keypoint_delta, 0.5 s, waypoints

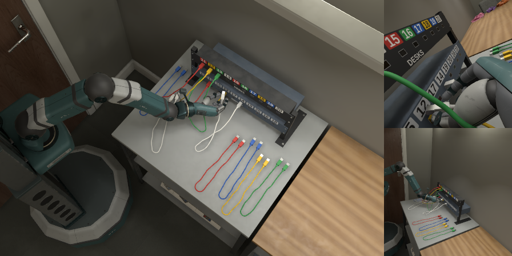R 105 1569 792, 63 26 73, 76 -1 -65, 12, tips 15 28 124, 15 66 126, 6 44 74. Base. Camera 2480, -1 92 38, 100 1 0

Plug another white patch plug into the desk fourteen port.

R499503499508500493492500507t500507500i501490500m500500499 B500500500
